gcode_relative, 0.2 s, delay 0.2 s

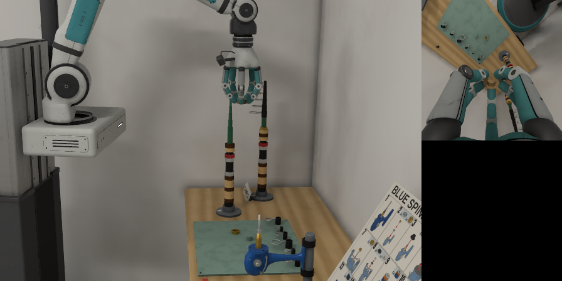R 536 123 394, 0 0 -100, -3 100 0, 26, tips 0 -22 146, 20 -7 146, 12 17 146, -13 17 146, -21 -7 146. Camera 629 -1504 681, -11 96 -25, 99 11 1

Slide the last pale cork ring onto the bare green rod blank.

G91 G1 X-14.2 Y37.3 Z12.7 A-0.2 B-0.1 C0.5 S11.5
